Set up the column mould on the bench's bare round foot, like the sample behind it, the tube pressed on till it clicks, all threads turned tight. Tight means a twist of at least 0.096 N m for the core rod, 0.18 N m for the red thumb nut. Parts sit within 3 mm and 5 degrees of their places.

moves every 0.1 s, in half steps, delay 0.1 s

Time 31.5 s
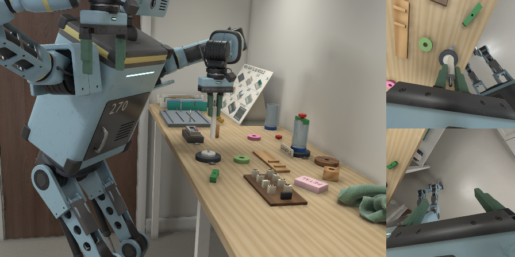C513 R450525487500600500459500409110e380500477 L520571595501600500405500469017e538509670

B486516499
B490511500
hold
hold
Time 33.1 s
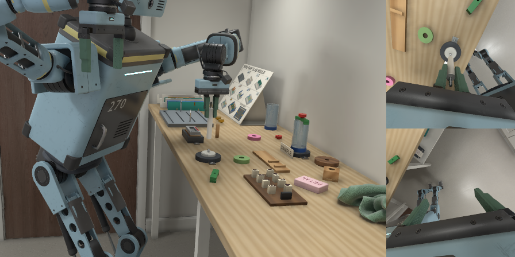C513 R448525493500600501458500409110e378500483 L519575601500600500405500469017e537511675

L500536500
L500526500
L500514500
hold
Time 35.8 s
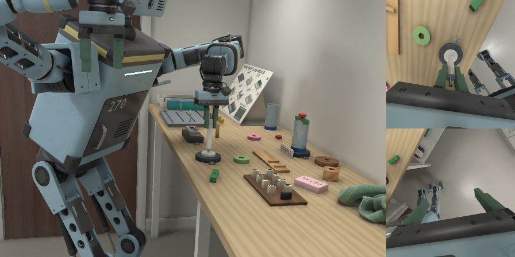C513 R448525493500600501458500409110e378500483 L519583601500600500405500469017e539516674

L500512500
L500510500
L500510500
L499510502
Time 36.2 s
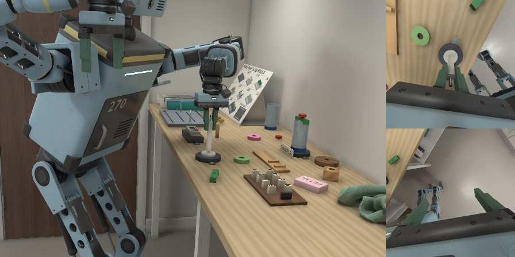C513 R448525493500600501458500409110e378500483 L519585601500600500405500469017e539517674

L499514502
L500500500
hold
hold
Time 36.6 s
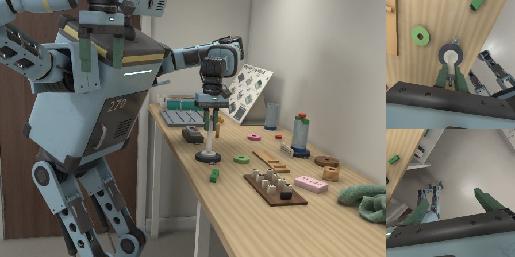C513 R448525493500600501458500409110e378500483 L519585601500600500405500469017e539517674

hold
hold
hold
L499500502502544501500
L499500502502590501500
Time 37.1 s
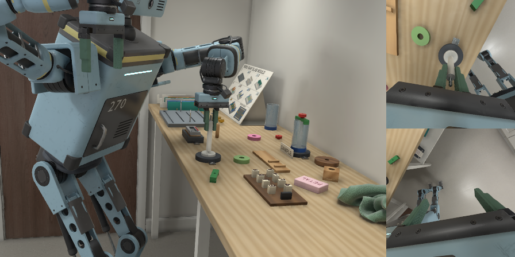C513 R448525493500600501458500409110e378500483 L519585601500600500404500472017e539518674

L499500502502606501500e501506498
L499500502500608500500
L499500502501608498500
L500500500503608500500
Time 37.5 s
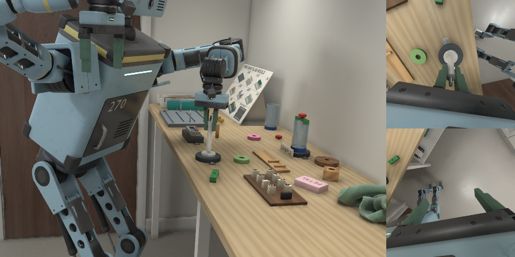C513 R448525493500600501458500409110e378500483 L519585601500600499413500549017e540520675

L500500500503608500500e502508497
L500500500500608500500
L500500500501608498500e502506501
L500500500501608498500
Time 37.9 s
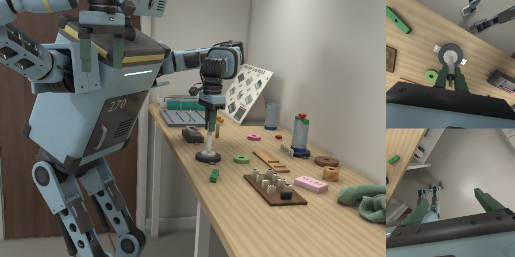C513 R448525493500600501458500409110e377500483 L519585601500600500474500597017e540523675

L500500500503608500500e501502498
L500500500503608500500
L500500500503608500500
L500500500502608501500e501506498
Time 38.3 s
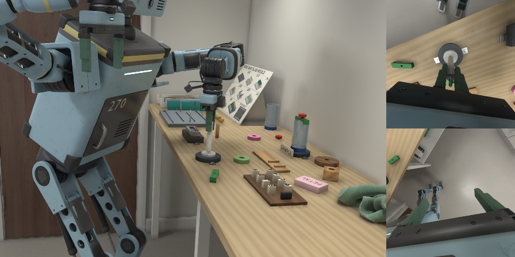C513 R448525493500600501458500409110e377499483 L519586601500600500543500590017e540524675

L500500500502608501500
L498500499503608500500
L500500497503608500500e502506497
L500500497503600500500
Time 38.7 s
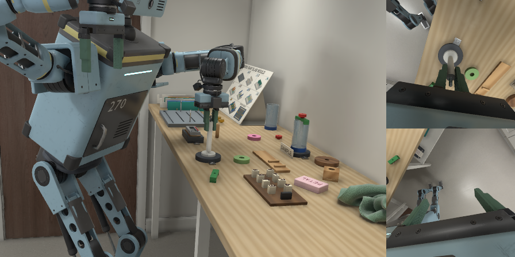C513 R448525493500600501458500409110e378500483 L519586601500600500595500532017e541526675

L498500499501564498500
L498500499500524500500
hold
hold
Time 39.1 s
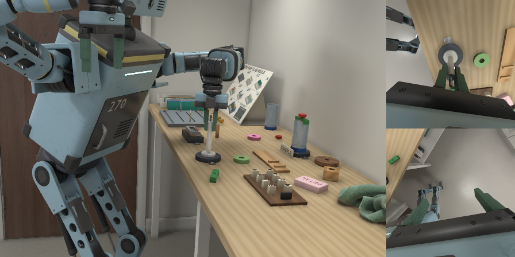C513 R449525493500600501458500409110e378500483 L519586601500600500599500484017e541527675

L500500497500454500510e500494497
L500500497500408500500
L498500499500388500500e498488499
L500500500500386500500
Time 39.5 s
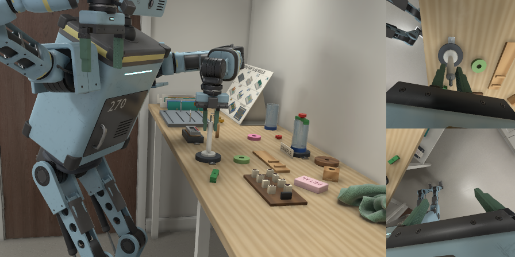C513 R448525493500600500458500409110e377499483 L519586601500600500599500516027e541526674

L500500500498386499500
L500502500498388499500e499490502
L500500500500388500500
L500498500499388502500
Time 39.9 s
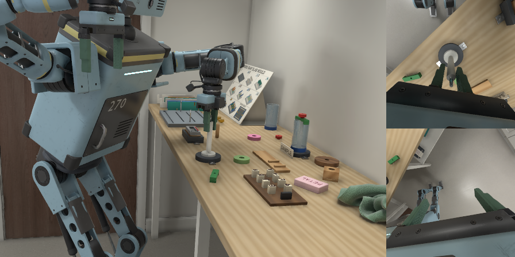C513 R448525493500600501458500409110e377499483 L519586601500600500554500584027e540524674

L500500500500388500500e499488502
L500500500500388500500
L500500500500388500500
L500500500498388499500
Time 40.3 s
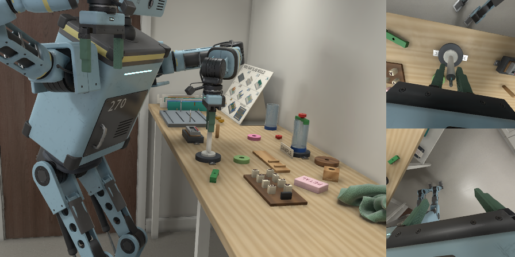C513 R448525493500600501458500409110e377499483 L519586601500600500473500596027e540522674

L500500500498388499500e497488498
L500500500500388500500
L500500500500388500500
L500502500500388500500e498488499
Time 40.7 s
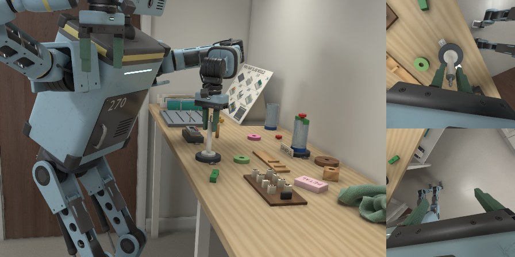C513 R448525493500600501458500409110e377499483 L519586601500600500407500536027e540520674

L500500500498388499500
L499498502498388499500
L500498500498388499500e494484501
L500500500500388500500
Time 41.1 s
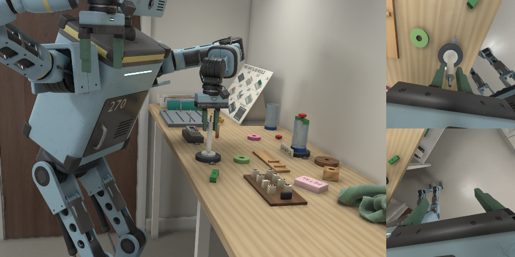C513 R448525493500600501458500409110e378500483 L519586601500600500406500465027e539518674

L500500500500388500500
L500502500500388500500
L500500500498386499500e495484496
L500500500498386499500
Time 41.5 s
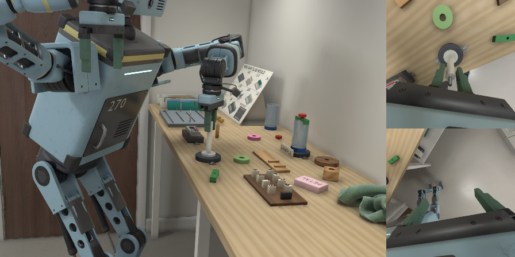C513 R448525493500600501458500409110e377499483 L519586601500600500463500407027e539515674

L500498500499388502500
L500500500499390502500e496486499
L500500500500388500500
L500500500500396500486
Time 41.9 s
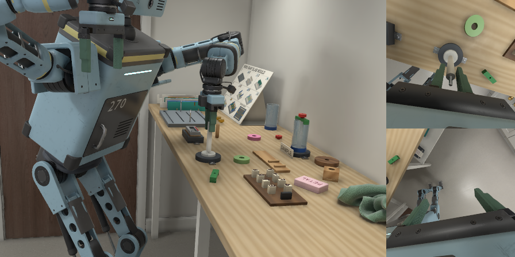C513 R448525493500600501458500409110e377499483 L519586601500600500544500410027e538512673

L500498500500432500500
L500500500500482500500
L500500500500538500500e500500500
L500500500500582500500
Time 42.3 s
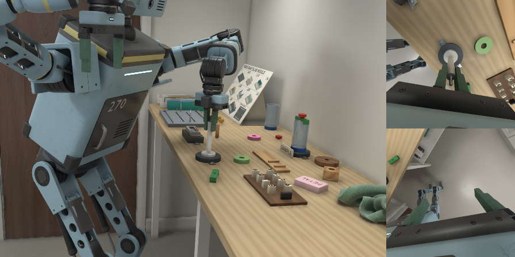C513 R448525493500600501458500409110e378500483 L519586601500600500581500442017e537511673

L500500500500602500495
L500500500500604500500e503512502
L500500500500606500500
L500500500501606498500
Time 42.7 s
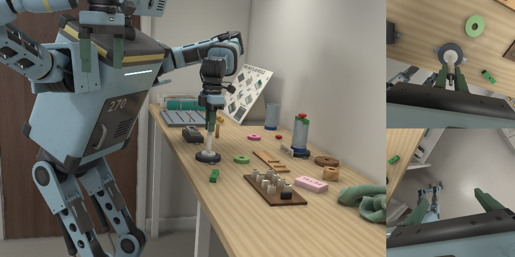C513 R448525493500600501458500409110e378500483 L519586601500600500527500404017e538513674

L500500500501604498500e503510500
L500500500500604500500
L500500500500604500500
L500500500501604498500e503510500
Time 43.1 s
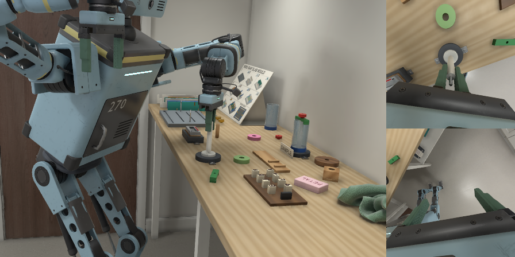C513 R448525493500600501458500409110e378500483 L519586601500600500443500418017e539517674

L501500498501606498500
L501500498501606498500e501506498
L500500497500604500500
L500500497501604498500
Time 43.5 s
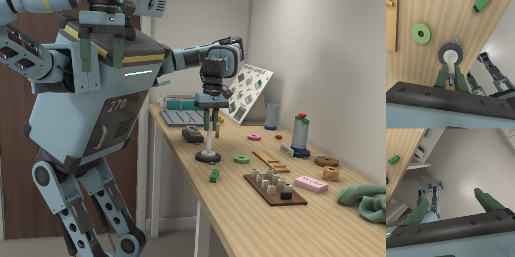C513 R448525493500600501459500409110e378500483 L519586601500600500404500472017e539518674

L498500499501606498500e503510500
L498500499501606498500
L498500499501606498500e501504498
L498500499501604498500
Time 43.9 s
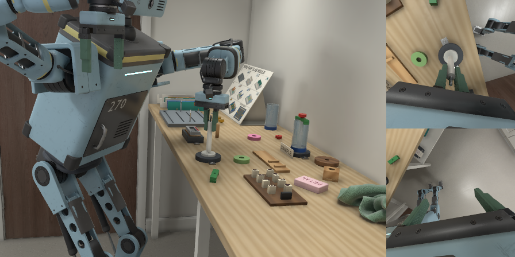C513 R449525493500600501458500409110e378500483 L519586601500600500412500548017e540521675

L498500499501604498500
L498500499501606498500e501504498
L498500499501604498500
L498500499501604498500
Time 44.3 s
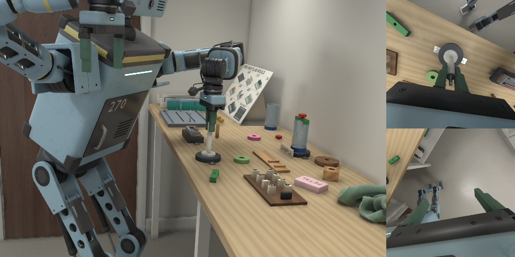C513 R449525493500600501458500409110e378500483 L519586601500600500471500596017e540522675

L498500499501606498500
L497500500500606500500e500502500
L497500500500606500500
L497500500501606498500
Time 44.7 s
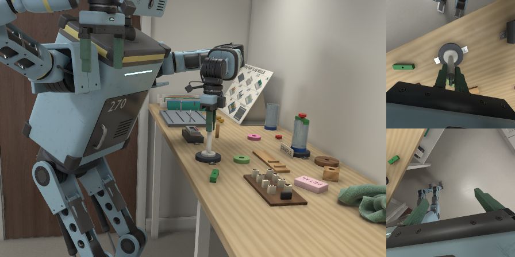C513 R449525493500600501458500409110e377499483 L519586601500600499546501589017e540524675

L497500500501604498500
L497500500501604498500e501504498
L499500502501604498500
L499500502501598498500
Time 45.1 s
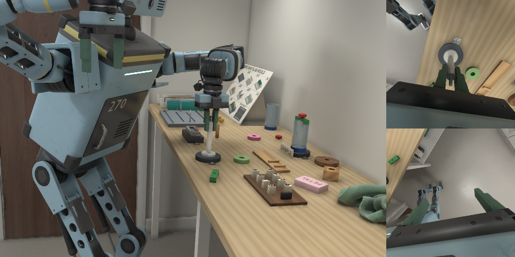C513 R449525493500600501458500409110e378500483 L519586601500600499598500521017e541526675

L499500502501562498500
L499500502501524498500
hold
hold
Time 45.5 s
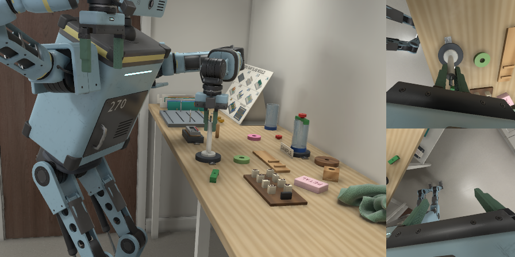C513 R449525493500600501458500409110e378500483 L519586601500600499599500484017e541527675

L499500502501452498510e498488496
L499500502500406500500
L500500500500388500500
L500502500500388500500e500494497
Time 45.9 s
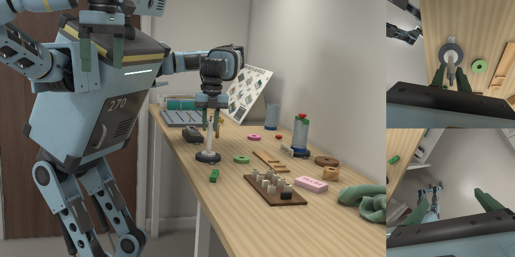C513 R448525493500600500458500409110e377499483 L519586601500600499599500517027e540526675

L501500498500388500500
L500500500500388500500e498488499
L500498500500388500500
L500500500500388500500
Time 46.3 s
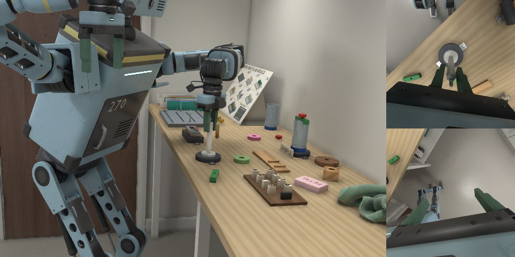C513 R448525493500600501458500409110e378500483 L519586601500600500554500584027e540524675

L500500500500388500500e498488499
L500500500500388500500
L500500500498388499500
L500500500498388499500
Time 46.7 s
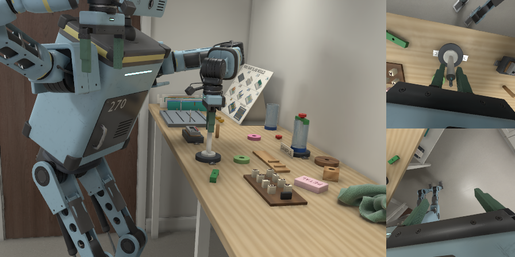C513 R448525493500600501458500409110e378500483 L519586601500600500473500596027e540522674

L500500500500388500500e498490499
L500500500500390500500
L500500500500388500500e497484500
L500500500498388499500
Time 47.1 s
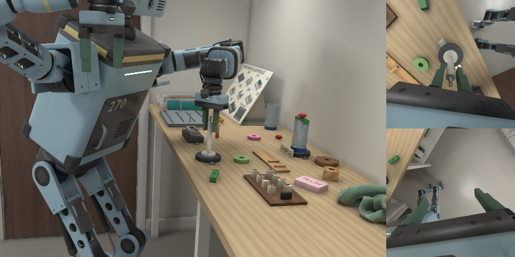C513 R448525493500600500458500409110e377499483 L519586601500600500411500545027e540520674

L500498500498388499500
L500500500500388500500e500490500
L502500501500388500500
L500500500500388500500
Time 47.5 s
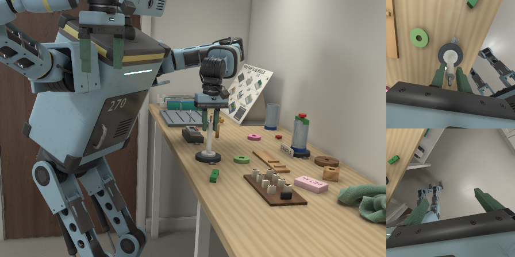C513 R448525493500600501458500409110e378500483 L519586601500600500411500455027e539517674

L500500500498388499500e495484496
L500500500498388499500
L500500500500388500500
L500500500499386502500
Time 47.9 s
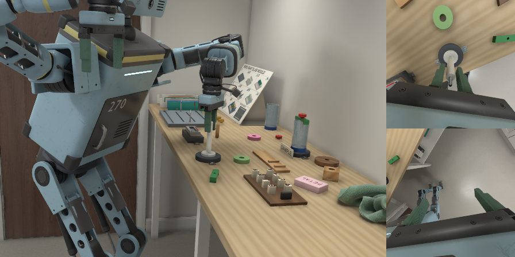C513 R448525493500600501458500409110e378500483 L519586601501600500463500407027e538515674

L500500500500388500500e496482499
L500500500500388500500
L500500500498388499500
L500500500500396500486
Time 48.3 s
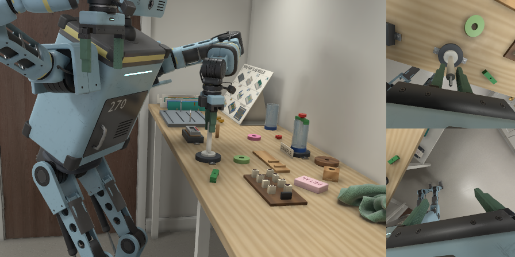C513 R448525493500600501458500409110e378500483 L519586601500600500553500415027e538512673

L500500500500434500500
L500500500500482500500
L500500500500538500500e500500500
L500500500500582500500
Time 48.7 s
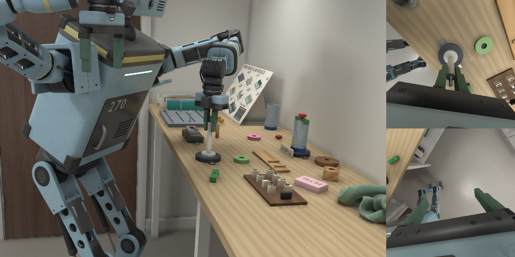C513 R448525493500600501458500409110e378500483 L519586601500600500581500442017e537511673

L500500500500602500495
L500500500500604500500e504510505
L500500500500604500500
L500500500500606500500
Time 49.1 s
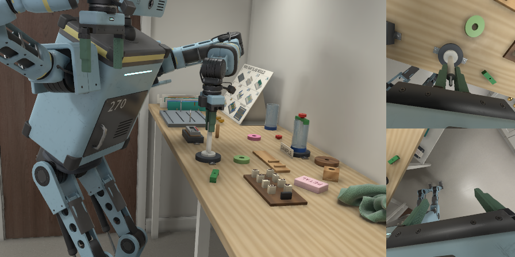C513 R448525493500600501458500409110e378500483 L519586601500600500527500404017e538513674

L500500500500604500500
L500500500500604500500e502508501
L500500500500604500500
L500500500501606498500
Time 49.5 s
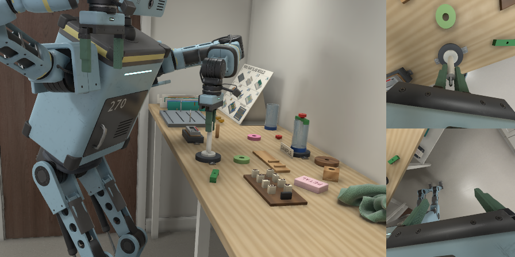C513 R449525493500600501458500409110e378500483 L519586601500600500452500413017e539516674

L500500500501606498500e503508500
L500500500500604500500
L498500499501604498500
L498500499501604498500e501504496
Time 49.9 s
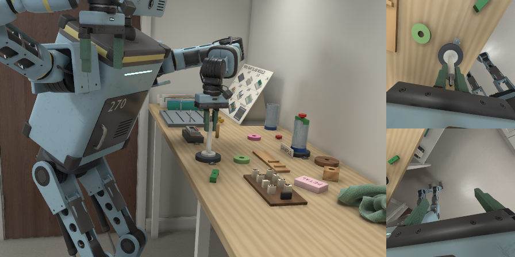C513 R448525493500600501458500409110e378500483 L519586601500600499404500472017e539518675

L498500499500604500500
L498500499503606500500
L498500499501606498500
L498500499500604500500e502506501
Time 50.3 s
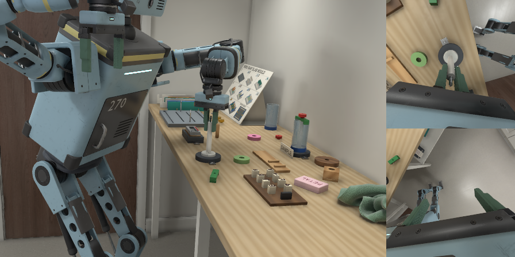C513 R449525493500600501458500409110e377499483 L519586601500600500412500548017e540521674

L498500499500604500500
L498500499500606500500
L498500499500606500500e501508498
L498500499500604500500
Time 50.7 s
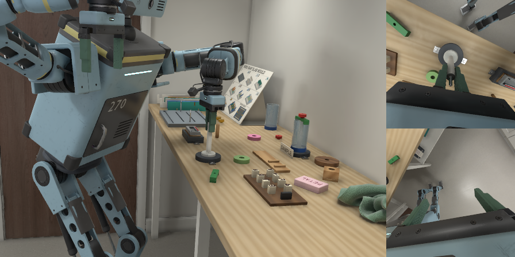C513 R449525493500600501458500409110e378500483 L519586601500600500471500596017e540523675

L498500499501604498500
L498500499501604498500e501504498
L498500499500604500500
L498500499501604498500
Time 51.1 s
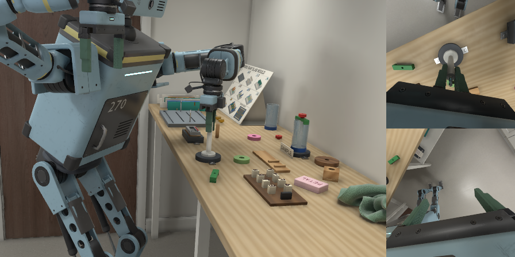C513 R449525493500600500458500409110e378500483 L519586601500600500555500584017e540525675

L498500499501604498500e501504498
L498500499500606500500
L500500500500606500500
L500500500501598498500e501506498
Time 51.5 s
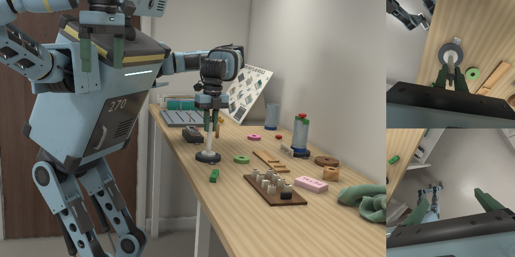C513 R449525493500600501458500409110e378500483 L519586601500600500598500521017e541527675

L500500500501562498500
hold
hold
hold
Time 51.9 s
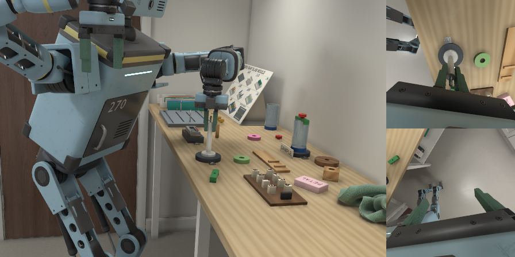C513 R448525493500600501458500409110e378500483 L519586601500600500599500484017e541527675

L500500500500454500510
L500500500500408500500e498490499
L500500500501388498500
L500500500501388498500
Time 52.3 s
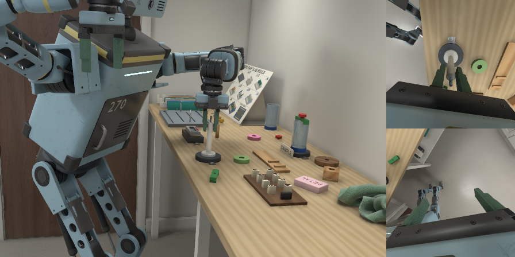C513 R448525493500600501458500409110e378500483 L519586601500600500599500517027e541526675

L500502500500388500500e498490499
L500500500499388502500
L500498500498388499500
L499502502500388500500
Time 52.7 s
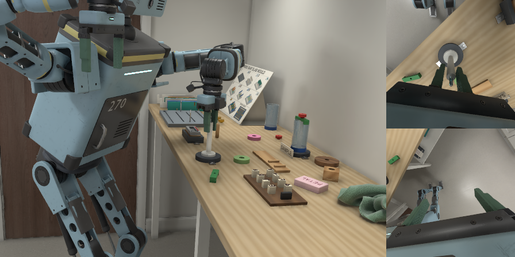C513 R448525493500600500458500409110e377499483 L519586601500600500554500584027e540524674

L500500500500388500500e498488499
L500500500500388500500
L500498500498388499500
L500500500498388499500e499492502
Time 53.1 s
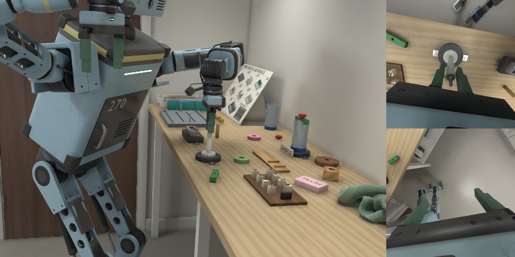C513 R448525493500600501458500409110e377499483 L519586601500600500474500596027e540522674

L500500500500388500500
L500500500500388500500e498488499
L500500500498388499500
L500500500498388499500
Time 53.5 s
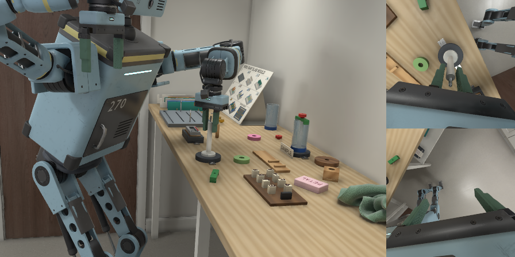C513 R448525493500600501458500409110e378500483 L519586601500600500411500545027e540521674

L500498500499388502500e497488500
L500500500499388502500
L500500500500388500500
L500500500500388500500e498488499
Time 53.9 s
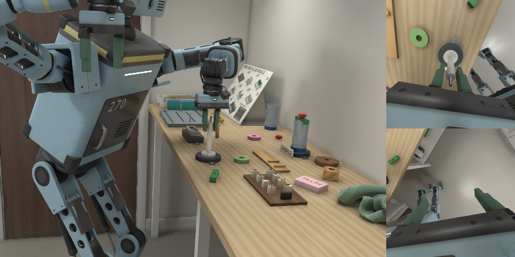C513 R448525493500600500458500409110e378500483 L519586601500600500407500464027e539518674

L500500500500388500500
L500500500500388500500
L500502500500388500500e495482496
L500500500498388499500
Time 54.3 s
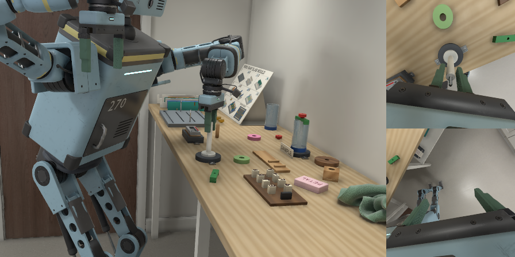C513 R448525493500600501458500409110e377499483 L519586601500600500473500404027e538515674

L500498500500388500500
L500500500500388500500
L500500500500388500500
L500500500500396500486e495484496
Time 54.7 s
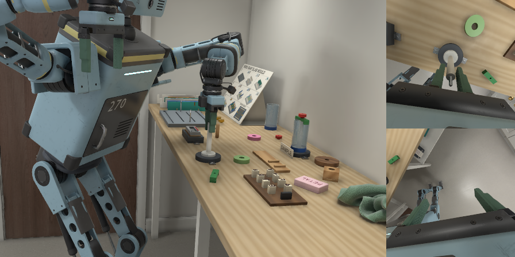C513 R448525493500600501458500409110e377499483 L519586601500600500545500410027e538513674

L500500500500434500500
L500500500500482500500
L500500500500538500500
L500500500500582500500
